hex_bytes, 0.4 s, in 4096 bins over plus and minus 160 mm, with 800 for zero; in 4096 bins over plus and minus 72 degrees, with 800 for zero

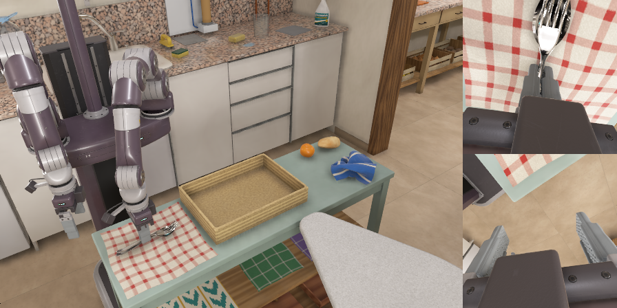R -485 745 821, 0 100 1, 16 1 -99, 94. L -298 815 822, 0 100 1, 52 1 -85, 7. Base. Camera 844, -3 55 84, 100 5 0

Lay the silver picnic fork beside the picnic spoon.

8008008008008008000007FF7FC822800800800FFF800800800
